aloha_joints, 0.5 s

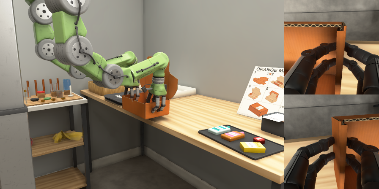R joints -11 3 40 61 142 128 58, 530 -82 884, 1 13 -99, 3 99 13, 3, tips 18 1 143, 18 20 144, -18 21 144, -18 2 143. L joints -3 2 39 62 54 -131 -40, 532 144 883, -1 -12 -99, 3 99 -12, 4, tips 18 26 145, 18 6 142, -18 7 142, -18 27 145. Torso joints 777. Base. Camera -162 -1003 1211, 54 82 -21, 83 -55 -1
[-0.054, 0.041, 0.689, 1.087, 0.948, -2.280, -0.690, 0.03, 0.018, 0.026, 0.145, 0.018, 0.006, 0.142, -0.018, 0.007, 0.142, -0.018, 0.027, 0.145, -0.185, 0.050, 0.694, 1.069, 2.476, 2.227, 1.017, 0.02, 0.018, 0.001, 0.143, 0.018, 0.020, 0.144, -0.018, 0.021, 0.144, -0.018, 0.002, 0.143, 0.777, 0.000, 0.000, 0.000]

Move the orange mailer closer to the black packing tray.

[0.015, -0.081, 0.760, 1.163, 0.992, -2.350, -0.684, 0.00, 0.018, 0.006, 0.138, 0.018, 0.036, 0.117, -0.018, 0.035, 0.119, -0.018, -0.004, 0.132, -0.256, -0.008, 0.718, 1.122, 2.459, 2.254, 1.047, 0.00, 0.018, 0.017, 0.132, 0.018, -0.011, 0.130, -0.018, -0.010, 0.130, -0.018, 0.031, 0.122, 0.777, 0.000, 0.000, 0.001]
